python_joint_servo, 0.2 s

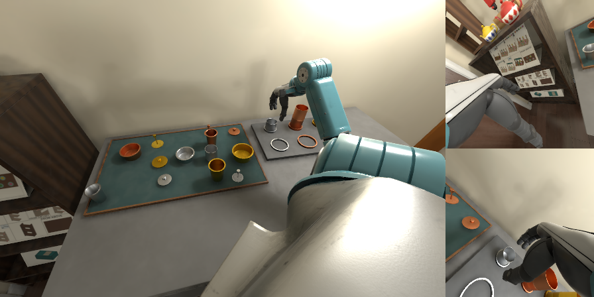R joints -3 46 57 103 40 -91 6, 329 -666 939, 0 -1 -100, 78 -63 1, 63, tips 16 7 125, 21 86 126, 4 86 125. L joints 117 61 -103 120 66 -70 64, 516 257 1015, 0 0 -100, -100 0 0, 96, tips 15 12 123, 21 -106 124, 4 -106 125. Torso joints 272. Base. Head -52 45. Camera 132 -64 1329, 44 -55 -71, -79 -62 0
right.servo_j([-0.055, 0.798, 0.996, 1.801, 0.698, -1.587, 0.104])
right.gripper.move(0.063)
right.move_thumb(0.016, 0.007, 0.125)
right.move_index(0.021, 0.086, 0.126)
right.move_middle(0.004, 0.086, 0.125)
left.servo_j([2.037, 1.072, -1.799, 2.097, 1.147, -1.214, 1.122])
left.gripper.move(0.096)
left.move_thumb(0.015, 0.012, 0.123)
left.move_index(0.021, -0.106, 0.124)
left.move_middle(0.004, -0.106, 0.125)
torso.move(0.272)
base.move(0.000, 0.000, 0.000)
head.move(-0.904, 0.787)

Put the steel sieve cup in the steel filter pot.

right.servo_j([-0.059, 0.776, 0.905, 1.921, 0.735, -1.606, 0.148])
right.gripper.move(0.064)
head.move(-0.903, 0.786)
